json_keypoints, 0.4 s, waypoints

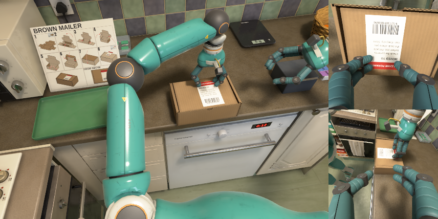R 512 -147 1139, -5 80 -59, 95 21 21, 42, tips 0 -30 146, 12 29 146, -12 29 147. L 559 46 1043, 0 0 -100, -23 97 0, 46, tips 0 32 146, 12 -31 146, -12 -31 147. Base. Camera -21 126 1617, 61 9 -79, 9 -100 -5
{"right": {"points": [517.8, -243.7, 1210.5, 482.6, -153.8, 1132.7, 542.0, -140.6, 1146.0], "thumb": [0.0, -30.5, 145.5], "index": [11.5, 28.8, 146.4], "middle": [-11.5, 29.0, 146.7]}, "left": {"points": [558.9, 46.0, 1163.3, 551.6, 78.0, 1043.2, 567.0, 13.7, 1043.3], "thumb": [0.0, 32.3, 145.5], "index": [11.5, -30.7, 146.3], "middle": [-11.5, -31.0, 147.1]}, "base": [0.0, 0.0, 0.000]}

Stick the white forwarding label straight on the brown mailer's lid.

{"right": {"points": [518.9, -243.6, 1210.4, 483.6, -153.7, 1132.6, 543.1, -140.5, 1145.9], "thumb": [0.0, -30.4, 145.6], "index": [11.5, 28.3, 146.3], "middle": [-11.5, 29.1, 146.7]}, "left": {"points": [548.4, 101.8, 1216.8, 540.2, 135.0, 1097.0, 556.1, 69.9, 1096.6], "thumb": [0.0, 32.9, 145.2], "index": [11.5, -30.6, 146.3], "middle": [-11.5, -31.7, 146.5]}, "base": [0.2, 0.0, 0.000]}
